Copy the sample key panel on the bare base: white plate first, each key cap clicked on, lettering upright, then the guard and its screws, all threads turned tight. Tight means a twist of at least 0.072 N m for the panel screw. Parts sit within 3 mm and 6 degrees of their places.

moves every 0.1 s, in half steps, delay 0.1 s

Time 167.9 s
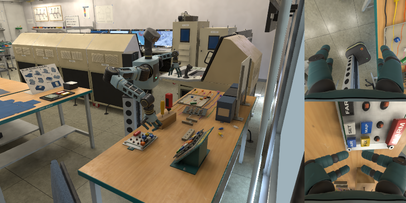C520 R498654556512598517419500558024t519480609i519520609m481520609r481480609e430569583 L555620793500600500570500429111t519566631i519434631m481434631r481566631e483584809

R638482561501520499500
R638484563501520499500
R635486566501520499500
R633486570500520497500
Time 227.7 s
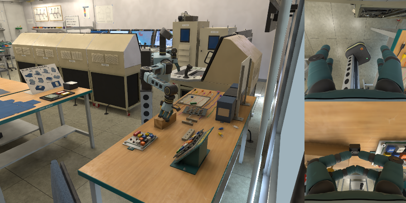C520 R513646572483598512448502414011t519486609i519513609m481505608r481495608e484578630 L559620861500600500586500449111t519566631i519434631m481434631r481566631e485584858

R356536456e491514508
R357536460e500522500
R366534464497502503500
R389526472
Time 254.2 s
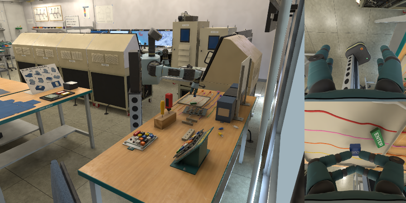C520 R591652719482598509459501409011t519486608i519514609m481506608r481495608e566585650 L533620843500600500586500450111t519566631i519434631m481434631r481566631e458584839

R492472350500552503500t500506496i500490493m500492494r500508494e436482372
R489474350500552503500t500507495i500489492m500491493r500509493e423482378
R488476348500554503500
R485480348500554503500
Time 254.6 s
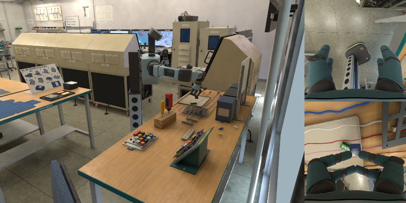C520 R590647692486598515432502427011t519486609i519514609m481505608r481495608e555581625 L532620843500600500586500450111t519566631i519434631m481434631r481566631e458583839

R480482349498556504500
R475484349497556503500
R470486350499558501500
R466488351499558501500
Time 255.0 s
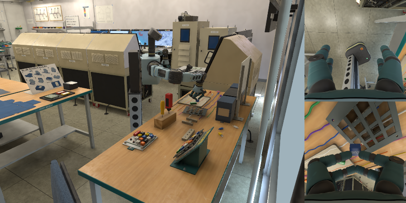C520 R586644665491598519411501455011t519486609i519514609m481505608r481495608e536580608 L532620843500600500586500450111t519566631i519434631m481434631r481566631e458584839

R459492353499558501500
R455494354499560501500
R448496355499562501500
R442498358499562501500
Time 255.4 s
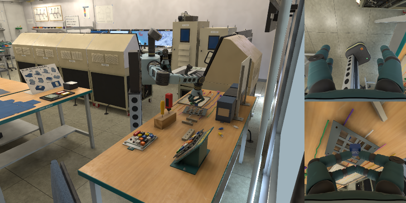C520 R580642639499598521401501490011t519486609i519514609m481505608r481495608e513579599 L532620843500600500586500450111t519566631i519434631m481434631r481566631e458584839

R435500362499562501500e381504501
R427502366499564501500e388508508 Le500508500
R422502368499564501500e390512517
R416502374499564501500
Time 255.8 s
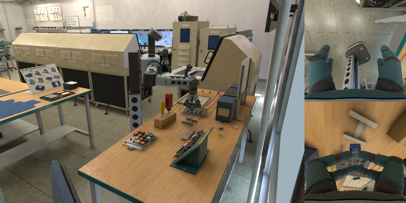C520 R568642614507598520404501529011t519486609i519514609m481505608r481495608e491580598 L532620843500600500586500450111t519566631i519434631m481434631r481566631e459584839

R410504376499564501500
R404506382500564503500
R400508386499566501500
R395508390499564501500e429500535
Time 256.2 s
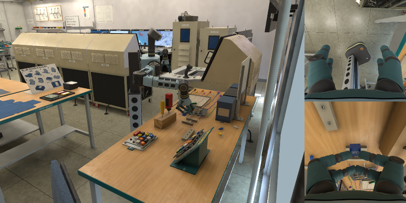C520 R553643592514598516423500564011t519486609i519514609m481505608r481495608e474580602 L532620843500600500586500450111t519566631i519434631m481434631r481566631e459584839

R389508395499564501500e432504538
R385510399500564500500e442506537 Le500496500
R383512403499562501500e449506536
R382514408499562501500
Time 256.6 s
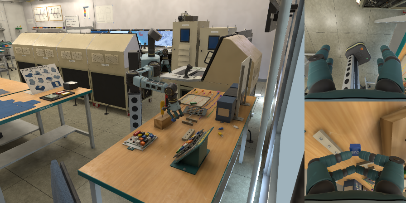C520 R533645573520598510454500589011t519486609i519514609m481505608r481495608e461581609 L532620843500600500586500450111t519566631i519434631m481434631r481566631e459585839

R379518413499560501500
R376518416499560501500
R373518419499560501500e475510523
R371520423500560503500
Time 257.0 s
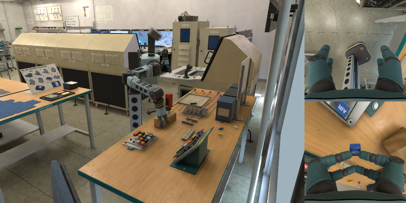C520 R511648556522598502490500600011t519486609i519514609m481505608r481495608e454581615 L532620843500600500586500450111t519566631i519434631m481434631r481566631e458583839

R371522426500560503500
R373522427499558501500
R374522429499556501500
R379522434499554501500e515520486
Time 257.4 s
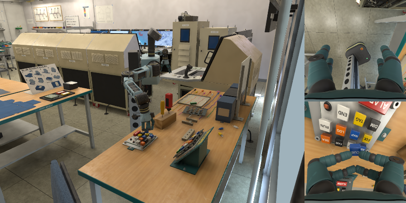C520 R488652543521598495527499596011t519486609i519514609m481505608r481495608e452583617 L532620843500600500586500450111t519566631i519434631m481434631r481566631e459584839

R402518447499544501500
R429512462497532503500
R461506479498518504500
hold
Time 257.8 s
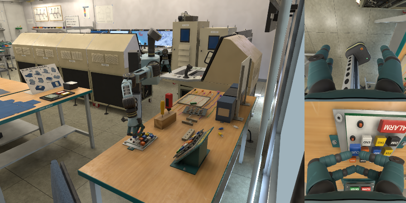C520 R471655533520598490550499586011t519486609i519514609m481505608r481495608e455586614 L532620843500600500586500450111t519566631i519434631m481434631r481566631e459584839

Rt500506497m500492494r500508495
Rt500503498i500493495m500495497r500505497
Rt500503499i500494496m500496498r500504498
Rm500496497
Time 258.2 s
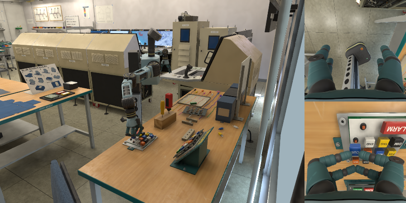C520 R470655533518598489552500585011t519486609i519514608m481506609r481495608e456586613 L532620843500600500586500450111t519566631i519434631m481434631r481566631e459584839

hold
hold
R503500503
hold
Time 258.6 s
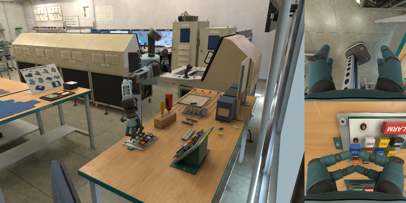C520 R470655533518598489552500586011t519486610i519513608m481506609r481494609e456586614 L532620843500600500586500450111t519566631i519434631m481434631r481566631e459584839

hold
hold
R501512501t500504497i500494496m500494496r500505496
R501524501t500507495i500491493m500491493r500508493
R501530501i500490493r500509493
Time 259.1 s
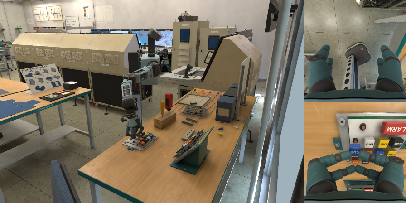C520 R470656533518598489552500586011t519486610i519513608m481506609r481494609e456587614 L532620843500600500586500450111t519566631i519434631m481434631r481566631e459584839

R501528501m500491493
R500524503
R501524501t500508495
R501526501t500508494i500488492m500490492r500510492
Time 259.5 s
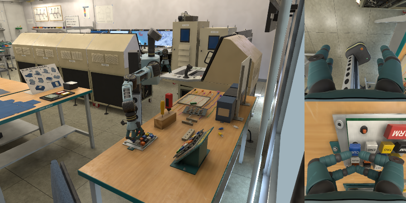C520 R470661533518598489552500586011t519486609i519513608m481505608r481495608e457589613 L532620843500600500586500450111t519566631i519434631m481434631r481566631e459584839

R503524500t500507495i500489493m500491493r500509493
R501524499t500509495i500487492m500489491r500511492
R501520499t500510494i500486491m500487489r500513489
R501506499t500512493i500484489m500485487r500514487
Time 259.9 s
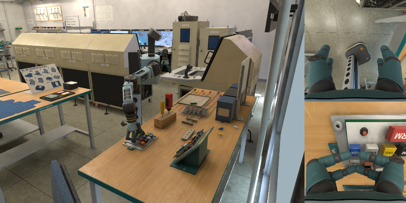C520 R470662533517598489552501586011t519486607i519513607m481505608r481495608e458590613 L532621843500600500586500450111t519566631i519434631m481434631r481566631e459584839

R501492499t500513492i500483487m500484485r500516485
R501490499t500514490i500481484m500483482r500517483
Rt500514489i500480482m500482481r500518482
Ri500479481
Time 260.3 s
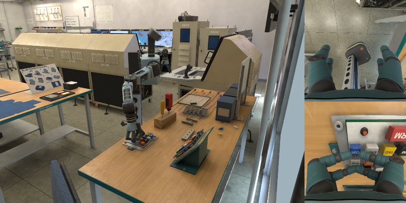C520 R470662533517598490552500586011t519487608i519514608m481505608r481496608e457589613 L532620842500600501586500450111t519566631i519434631m481434631r481566631e459584839

R503492500m500482482
hold
Rt500511492i500483487m500486487r500514488
Rt500504497i500494496m500495496r500505496
R503492500t500499500i500501500m500501500r500499500
R503492500t500496500i500504500m500503500r500497500
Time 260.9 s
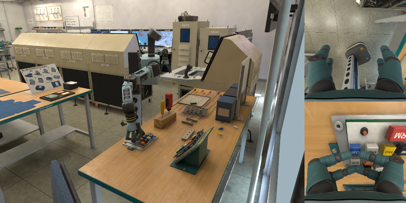C520 R470662533518598489552500586011t519486609i519514609m481505608r481495608e457589613 L532620843500600501586500450111t519566631i519434631m481434631r481566631e459584839

Rt500494500i500506500m500505500r500495500
Rt500496500i500505500m500511500r500489500
Ri500502500r500490500
hold
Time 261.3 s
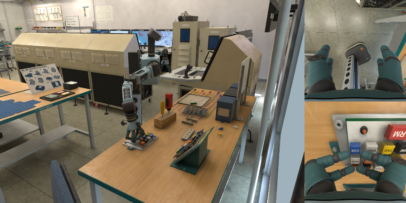C520 R470661533518598489552500586021t519482609i519519609m481511609r481489608e457589613 L532620843500600500586500450111t519566631i519434631m481434631r481566631e459584839

Rr500496500
R501498501
R501494501t500499500i500501500m500502500r500497500
R501484501m500502500
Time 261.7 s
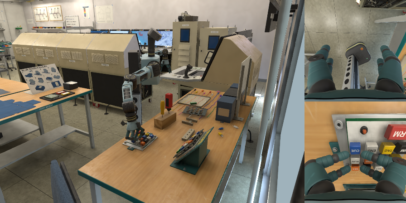C520 R470661533518598489552500586022t519481609i519519609m481518609r481482609e457589613 L532620843500600500586500450111t519566631i519434631m481434631r481566631e459584839

R506474503
R532468514500498500500e484486512
R567470528500494500500
R602476542500490500500
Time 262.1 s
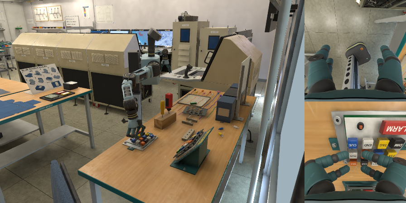C520 R473657535518598489551500586023t519480609i519520609m481520609r481480609e455587614 L532620843500600501586500450111t519566631i519434631m481434631r481566631e459584839

R622484553501488501500
R636490559501486501500e500484497
R639494562503486500500e507490493
R640494563501486499500e516494485
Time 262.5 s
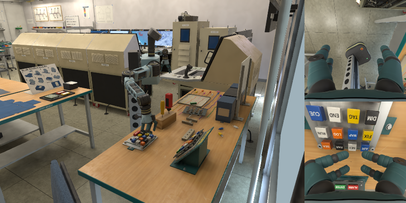C520 R495654544517598490545501589023t519480609i519520609m481520609r481480609e453583616 L532620843500600501586500450111t519566631i519434631m481434631r481566631e458584839

R639494565503486500500e526488476
R639496568503486500500e534490472
R636500570503486500500e539494469
R634500575501486499500e548500466
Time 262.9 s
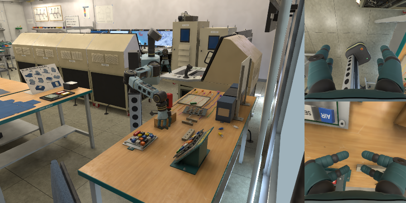C520 R520653556517598492537501593023t519480609i519520609m481520609r481480609e457581612 L532620843500600500586500450111t519566631i519434631m481434631r481566631e459584839

R630500579501486499500e552500465
R627500584500486500500e558500465
R623502588501486501500e564502466
R618500595500484500500
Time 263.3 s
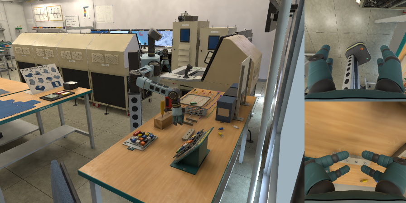C520 R546653572517598494528501596023t519480609i519520609m481520609r481480609e469580605 L532620843500600500586500450111t519566631i519434631m481434631r481566631e458584839

R612502601501484499500
R603502609501484499500
R596500613501486499500
R589498620501486499500
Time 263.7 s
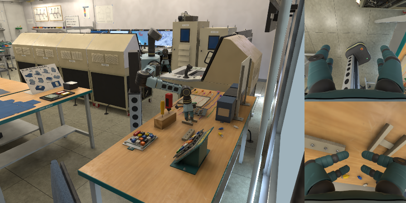C520 R564654589517598496520501598023t519480609i519520609m481520609r481480609e479580600 L532620843500600500586500450111t519566631i519434631m481434631r481566631e458584839

R580496625501486499500
R570496632501484499500
R563496635501484499500
R555498639501486499500
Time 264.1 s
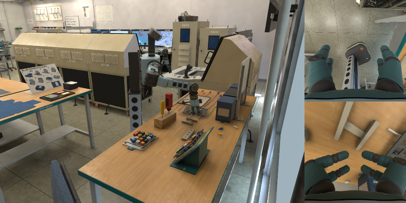C520 R578653612518598497511501599023t519480609i519520609m481520609r481480609e494580598 L532620843500600500586500450111t519566631i519434631m481434631r481566631e458584839

R548498641501486499500
R541498645501486499500
R535498644500486497500e603502520
R530500647500486497500e606502530
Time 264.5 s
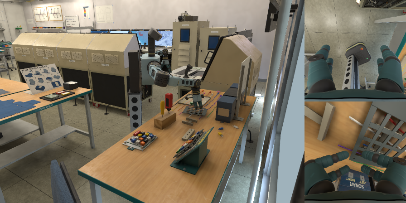C520 R587653638518598499502501600023t519480609i519520609m481520609r481480609e512581598 L532620843500600500586500450111t519566631i519434631m481434631r481566631e458584839

R525502645500488497500e610498540
R521504647501488499500
R521506647503488497500
R520508648503486497500
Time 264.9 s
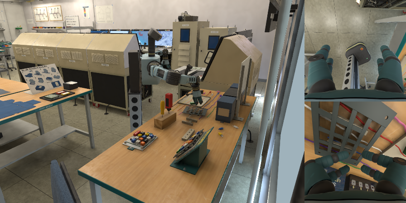C520 R592654664519598500494501600023t519480609i519520609m481520609r481480609e532581606 L532620843500600500586500450111t519566631i519434631m481434631r481566631e459584839

R517510648503486497500e603508588
R514510645503486497500
R512510636503488497500
R510508611501490499500
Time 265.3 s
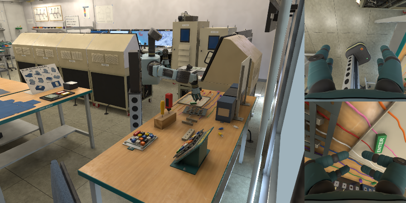C520 R595656691520598502486501599023t519480609i519520609m481520609r481480609e551583621 L533620843500600500586500450111t519566631i519434631m481434631r481566631e458584839

R505506579501494499500
R504504543
hold
hold
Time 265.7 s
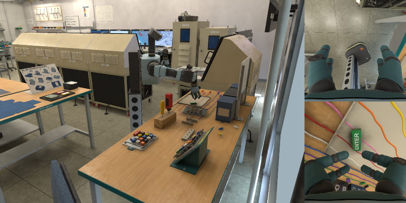C520 R597657705520598503483501599023t519480609i519520609m481520609r481480609e560585633 L533620843500600500586500450111t519566631i519434631m481434631r481566631e458584839

R499498499
hold
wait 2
R497500497
R496500496
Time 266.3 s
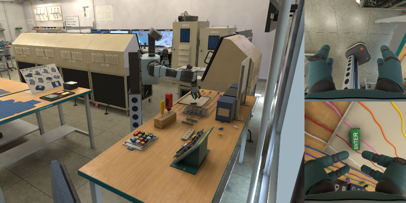C520 R597657705520598503483500598023t519480609i519520609m481520609r481480609e560585634 L532620843500600500586500450111t519566631i519434631m481434631r481566631e458584839

hold
hold
hold
R497512500500498500500
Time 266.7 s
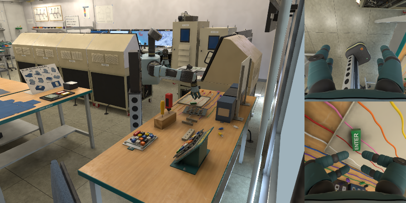C520 R596657705520598503483500598023t519480609i519520609m481520609r481480609e560585633 L532620843500600500586500450111t519566631i519434631m481434631r481566631e458584839

R493526501501496499500
R493534501
R493534501
R496530501500498500500
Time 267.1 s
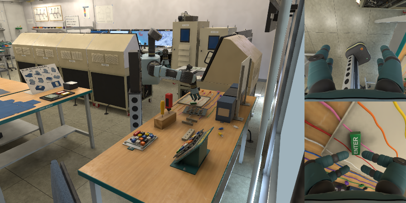C520 R596662706521598504481500598023t519480609i519520609m481520609r481480609e560587634 L532620843500600500586500450111t519566631i519434631m481434631r481566631e458584839

R497526500t500505500i500495500m500495500r500505500
R499516499
Rt500505500i500495500m500495500
Rt500505500i500495500m500495500r500505500
